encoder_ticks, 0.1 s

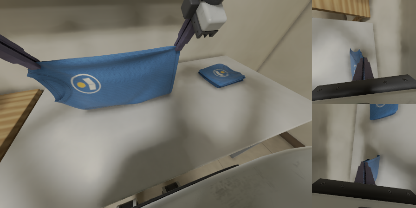R joints 147 49 -117 112 -82 74 -32, 512 -229 1048, 60 0 -80, -80 0 -60, 4. L joints 143 48 -113 111 97 -76 -30, 515 213 1048, 60 0 -80, 80 0 60, 4. Torso joints 213. Base. Head -18 47. Camera 146 -24 1182, 65 -21 -73, -31 -95 0
3723,2608,712,3317,1118,2895,1681,4,3679,2589,765,3308,3152,1180,1710,4,213,0,0,2048,1844,2583

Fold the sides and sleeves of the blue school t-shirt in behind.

3725,2627,714,3361,1134,2916,1704,1,3679,2608,768,3355,3168,1162,1733,0,213,0,0,2048,1844,2583
